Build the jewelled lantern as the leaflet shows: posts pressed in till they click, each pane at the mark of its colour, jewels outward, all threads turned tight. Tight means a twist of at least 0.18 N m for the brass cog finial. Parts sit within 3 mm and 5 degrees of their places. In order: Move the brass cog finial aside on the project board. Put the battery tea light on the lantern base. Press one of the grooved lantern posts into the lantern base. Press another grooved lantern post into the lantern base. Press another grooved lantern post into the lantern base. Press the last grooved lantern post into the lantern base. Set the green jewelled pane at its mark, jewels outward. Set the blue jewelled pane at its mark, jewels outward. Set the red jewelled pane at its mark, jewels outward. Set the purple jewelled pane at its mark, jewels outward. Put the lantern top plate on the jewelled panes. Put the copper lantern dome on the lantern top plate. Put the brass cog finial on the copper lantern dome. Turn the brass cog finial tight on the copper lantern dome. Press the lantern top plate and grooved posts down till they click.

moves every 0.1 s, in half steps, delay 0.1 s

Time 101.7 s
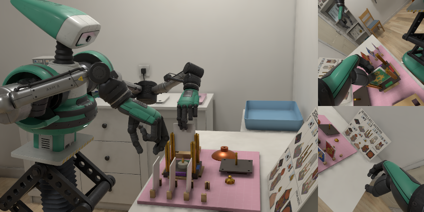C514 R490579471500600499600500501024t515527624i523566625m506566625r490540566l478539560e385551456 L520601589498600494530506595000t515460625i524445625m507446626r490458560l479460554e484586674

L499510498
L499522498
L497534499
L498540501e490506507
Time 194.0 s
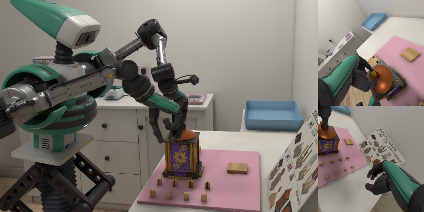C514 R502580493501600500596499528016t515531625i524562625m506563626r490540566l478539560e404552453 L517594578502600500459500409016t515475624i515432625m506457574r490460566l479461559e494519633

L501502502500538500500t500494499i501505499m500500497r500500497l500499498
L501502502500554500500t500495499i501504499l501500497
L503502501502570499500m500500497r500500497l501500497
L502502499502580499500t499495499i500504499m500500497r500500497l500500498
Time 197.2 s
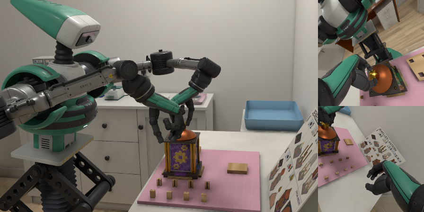C514 R502580493501600500596499528016t515531625i524562625m506563626r490540566l478539560e404552453 L517595577502600498600498494014t516474624i515434625m506455563r490458556l478458551e503549645

L500500500500500500500t499493498i501507498
L499498498t500498500i500502500r500501500
L499498498503498501500t501501500i500499500
L497498499t501501500
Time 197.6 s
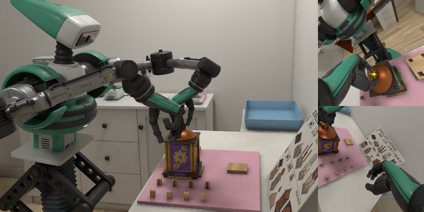C514 R502580493501600500596499528016t515531625i524562625m506563626r490540566l478539560e404552453 L517594577503600498600497493015t515474624i515434625m506455563r490458556l478458551e503549645

L497498499501492502500t501501500i500498500
L500498500498456501500t500502500i500498500
L500498500498416501500t500506500i500494500m500501502r500500502l500501501e486502567
L501498502498396501500t499507500i500492500m500501505r500501504l500501504
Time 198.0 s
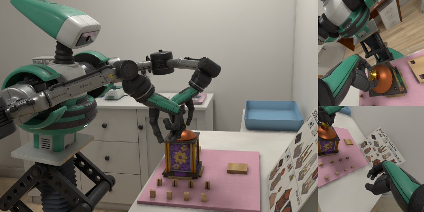C514 R502580493501600500596499528016t515531625i524562625m506563626r490540566l478539560e404552453 L517594577502600499600498506019t516476624i515431625m506455563r490458556l478458551e502549647

L501498502498390501500i500494500m500502507r500499505l500501503e467496592
L502498504498390501500m500501507r500501506l501501506
L501498502496390502500t499500500m500500506
L501498502496390500500r500502503e449486584
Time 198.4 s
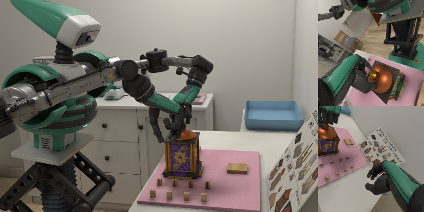C514 R502580493501600500596499528016t515531625i524562625m506563626r490540566l478539560e403552453 L517594577502600501568498573028t515483624i515424625m506457570r490459561l478460555e496549665

L500498500496396500500m500500503r500500502
L500496500496434500500r500500502l500501501
L499496498496474502500
hold
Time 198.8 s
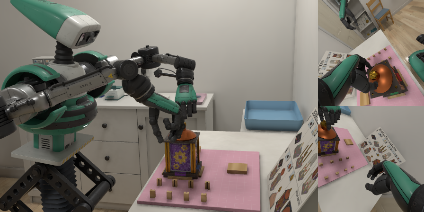C514 R502580493501600500596499528016t515531625i524562625m506563626r490540566l478539560e404552453 L517594578502600500508500600027t515483624i515424625m506457574r490460565l479461559e488546678

hold
hold
hold
L499500503
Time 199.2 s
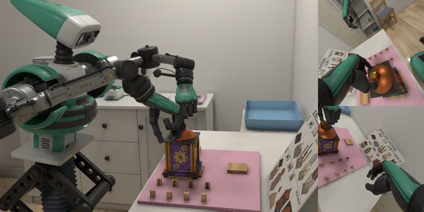C514 R502580493501600500596499528016t515531625i524562625m506563626r490540566l478539560e404552453 L518594577501600499506501600027t515483624i515424625m506457574r490460566l479461559e488546678

L499502503
hold
hold
hold
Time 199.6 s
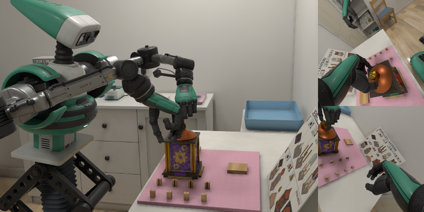C514 R502580493501600500596499528016t515531625i524562625m506563626r490540566l478539560e404552453 L518594578501600499506501600027t515483624i515424625m506457574r490460566l479461559e488546679

L500498500502498499500t500495500i499504500
L499498498502496499500
L497498499502494499500t500495500i500504500
L497498499500494500500t500496500i500504500
L499498498500494500500t500496500i500504500
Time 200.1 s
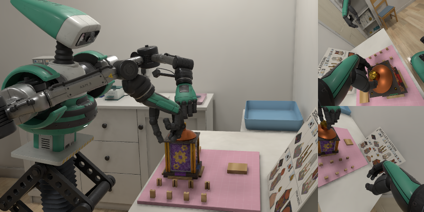C514 R502580493501600500596499528016t515531625i524562625m506563626r490540566l478539560e404552453 L517594577502600500504500600021t515478624i515427625m506457574r490460566l479461559e488546678

Lt500496500i500504500
L500500500t500495500i500504500
Lt500501500i500504500
L498502501500504500500t500498499i500501500
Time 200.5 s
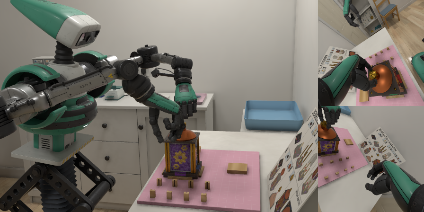C514 R502580493501600500596499528016t515531625i524562625m506563626r490540566l478539560e404552453 L517594577502600500501500600016t515475625i515431625m506457574r490460566l479461559e488546679

L498504501500510500500t501491498i501507499m500500499r500500499l500499499
L500504500500520500500t502482495i502513496m500500497r500500497l501500497
L500504500502530499500t501482495i502515495
L499504498503542501500t501486496i502513496m500500497r500500497l501499497
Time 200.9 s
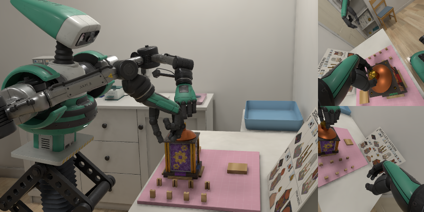C514 R502580493501600500596499528016t515531625i524562625m506563626r490540566l478539560e404552453 L517594578502600500508500600013t515473624i515433625m506457573r490460565l479461558e488546678

L499504498501550502500t501485496i502514496m500500497r500500497l501500497
L499506498501554502500t501483495i503516496m500500497
L498506501500556500500t501482494m500500497r500500497l500500498
L498504501502558499500i502517495m500500497r500500497l500500498
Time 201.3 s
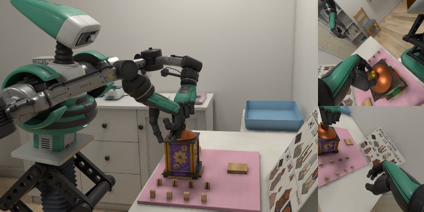C514 R502580493501600500596499528016t515531625i524562625m506563626r490540566l478539560e404552453 L517595577502600500541499591012t516472624i515434625m507457569r491460561l480461555e492549672

L497506499503558501500t501482495m500500497
L499506498503546501500m500500497r499499498l500499498
L499506498501524502500
Li503516495m500499498
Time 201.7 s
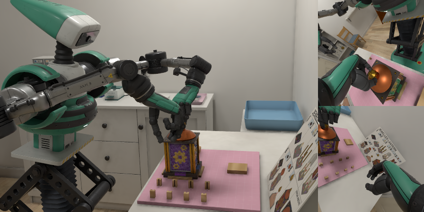C514 R502580493501600500596499528016t515531625i524562625m506563626r490540566l478539560e404552453 L517595577502600500572498570011t517472624i515434625m507457566r491460558l479460552e497551664

Lm500499498r500499499l500499499
hold
L500506500502506499500
L500504500502516499500m500499499r500498499l500499500
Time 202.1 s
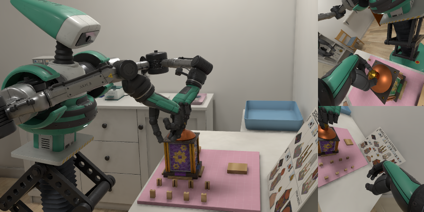C514 R502580493501600500596499528016t515531625i524562625m506563626r490540566l478539560e404552453 L517595577501600500574499567012t517472624i515434625m507456563r490459557l478459551e497551663

L498506501500522500500
L498506501500524500500
L500504500503526501500
L500504500503526501500
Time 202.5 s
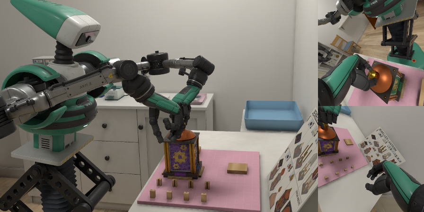C514 R502580493501600500596499528016t515531625i524562625m506563626r490540566l478539560e404552453 L517595577502600500582499557012t517472624i515434625m507455562r490457556l478458551e499552660

L499506498500526500500
L497506499500526500500
L498506501502526499500
L498504501503526501500
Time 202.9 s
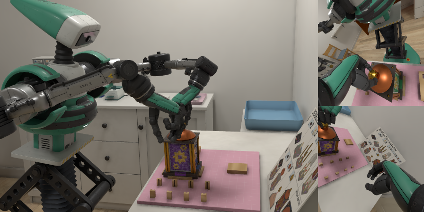C514 R502580493501600500596499528016t515531625i524562625m506563626r490540566l478539560e404552453 L517595577502600500591499541012t518472624i515434624m507455562r490457556l478458551e500552656

L500504500503520501500
hold
hold
hold
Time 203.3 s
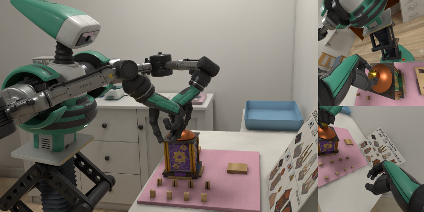C514 R502580493501600500596499528016t515531625i524562625m506563626r490540566l478539560e404552453 L517595577501600501596499529012t520471624i515434624m507455562r490457556l478458551e501552652

L499504503500508500500
L498506501500516500500
L498506501500524500500
L498504501502526499500
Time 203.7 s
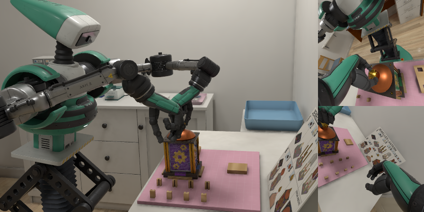C514 R502580493501600500596499528016t515531625i524562625m506563626r490540566l478539560e404552453 L517595577501600500597499522012t520471624i515434624m507455562r490457556l478458551e502552651

L499504503502522499500
hold
hold
hold
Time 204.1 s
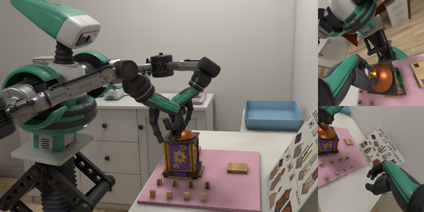C514 R502580493501600500596499528016t515531625i524562625m506563626r490540566l478539560e404552453 L517595577502600500599498511012t522471624i515434624m507455562r490457556l478458551e502552648

L499498503t496491498i501508498
Lt501500500i500501500
L498498501t501501500i500499500
L498498501t501501500i500499500
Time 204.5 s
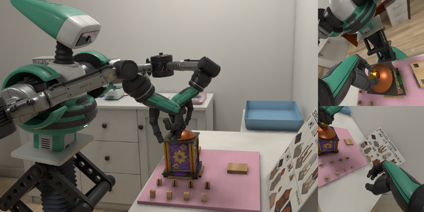C514 R502580493501600500596499528016t515531625i524562625m506563626r490540566l478539560e404552453 L517594577502600500599498511014t522473624i515433625m507455562r490457556l478458551e502552648

L498496501t500501500i500498500
L498494501t500502500i500498500
L500486500t497509500i501491500m500501504r500500503l501502502
L500476500t494511499i500491500m500502507r500501504l500501503
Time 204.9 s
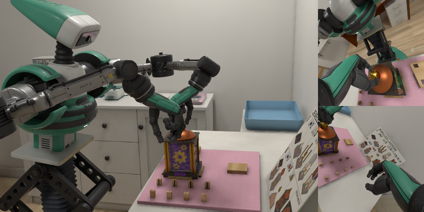C514 R502580493501600500596499528016t515531625i524562625m506563626r490540566l478539560e404552453 L516594577502600501599498510018t522476625i515430625m507455562r490457556l478458551e502552648

L500464500t493509500i500494501m500501508r500502507l501502506
L498458501t496503500m500501507l500501504
L498470501t498499500m500500505r500500503
Lr500500502l500500502
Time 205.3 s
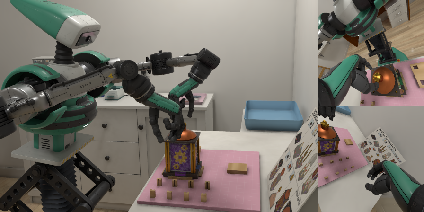C514 R502580493501600500596499528016t515531625i524562625m506563626r490540566l478539560e404552453 L516586577502600500599498510030t516485624i515423626m507457572r490459563l479460557e502550647

Lr500500502
hold
Lr500500502l500500501
Lm499500501r500501501
Lt504498501i500496500m499500502
Lt528485499i501478498m499501515r500501507l500500501
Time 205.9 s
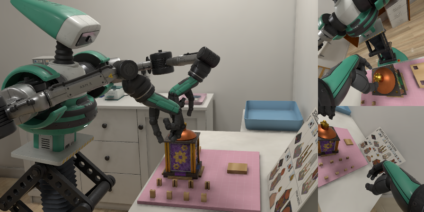C514 R502580493501600500596499528016t515531625i524562625m506563626r490540566l478539560e404552453 L516586577502600501599498510029t515484624i515423626m506457574r490460566l478460559e502549647

Lt549462487i505456489m498472545r498493532l500501514
Lt549442469i507445476m498419544r495453553l493479541
Lt522433456i509458475m499398515r490408534l483436538
Lt494446461i508478482m500422487r493409504l479422514
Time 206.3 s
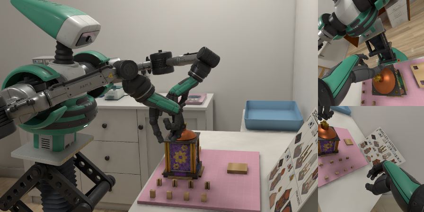C514 R502580493501600500596499528016t515531625i524562625m506563626r490540566l478539560e404552453 L516586577502600501599498510035t571440606i520372611m504407627r486438613l477454589e502549647

Li505491491r499444482l486440489
Lt491491496i501500500m500493494r502483488l496477486
Lt496506506i494521518m500521513r502505503l500496496
Lt493521512i491555530m500569514r502544516l503519511
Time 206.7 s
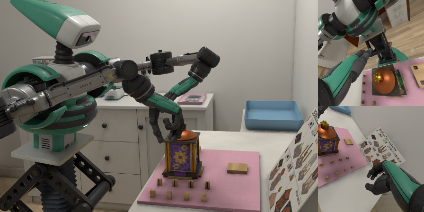C514 R502580493501600500596499528016t515531625i524562625m506563626r490540566l478539560e404552453 L516586577502600501599498510028t560399577i526359600m504354608r483362604l459382591e502549647

Lt482534511i492581523m501596481r505586496l511560508
Lt471544501i497569509m502577454r506585460l517575480
Lt471538493i500539499m502535455r505551447l514556462
Lt481524494m501507478l509520464
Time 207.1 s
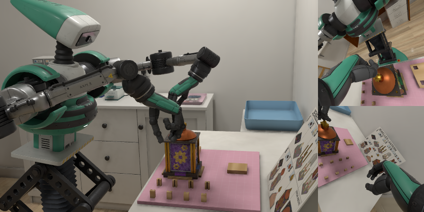C514 R502580493501600500596499528016t515531625i524562625m506563626r490540566l478539560e404552453 L516586577502600501599498510000t537437587i517441627m505454588r489456589l471454588e502549647

Li500502499m501501493l503502482
Lt498502498i500504499m500500497r500500497
Rt504502500i500505501m500501500 Lt498502499i500504499l500500497
Rt527513496i502522502m501515504r500499505l501500501 Lt498502499
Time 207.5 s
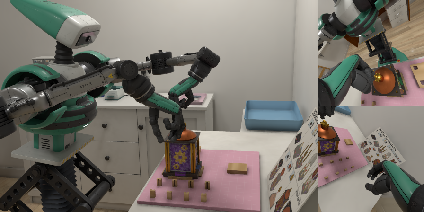C514 R502580493501600500596499528016t515531625i524562625m506563626r490540566l478539560e404552453 L516586577502600501599498510000t523454582i517450625m506456574r490460567l477461561e502549647

Rt546531484i503552493m501547503r498509535l500500514 Lt499501499
Rt545547468i502564480m499573488r494551554l492522540 Lt499500499
Rt521555458i501556471m498566478r493595532l482563537 Li500501500
Rt496545463i500529480r492595497l478580511
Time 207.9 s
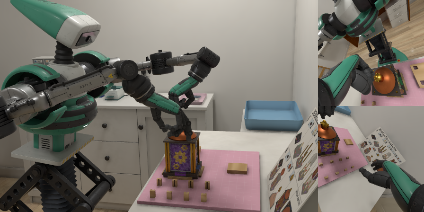C514 R502580493501600500596499528039t566567604i527621615m506622625r486565615l477547590e404552453 L516586577502600501599498510000t522456581i517451625m506456574r490460567l477461560e502549647

Rt491525479i500513489m499514490r499558477l486560488
Rt494507495i498500501m499502499r500519484l496524486
Rt500492506i494480517m499482511r501497502l500503496
Rt493478513i490448528m499429513r502452521l503481512
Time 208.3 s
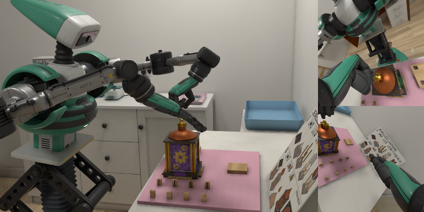C514 R502580493501600500596499528027t561601576i526640601m504645610r482643599l458619590e404552453 L516586577502600501599498510000t521456581i517453624m506456574r490460567l477461560e502549647

Rt482465512i492420522m501404479r506409503l512439509
Rt469457501i497432509m502424456r507409465l518426483
Rt471464493i501460499m502467453r505446451l515443461
Ri501487498l510479462
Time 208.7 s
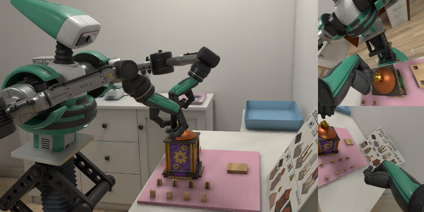C514 R502580493501600500596499528000t537562587i517560628m505546588r489545591l471547589e404552453 L516586577502600501599498510000t521456581i517453624m506456574r490460567l477461560e502549647

Rt490490497i500497499
Rt497497499i500496499r501499494l501500493
Rt498498499i500496499r500500495 L498500505500490500500
Ri500497499 L494504514500470500500e490500541
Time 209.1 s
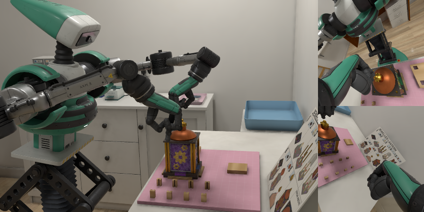C514 R502580493501600500596499528000t523545582i517551625m506544574r490540569l478538560e404552453 L516586577502600501599498511000t521456581i517453624m506456574r490460567l477461560e502549647

L494506523498452501500e484500563
Rt499500499r500500499 L492506527498444501500
R502500512500498500500t499500499 L491504525498444501500
R510506531500494500500 L492506523498444501500
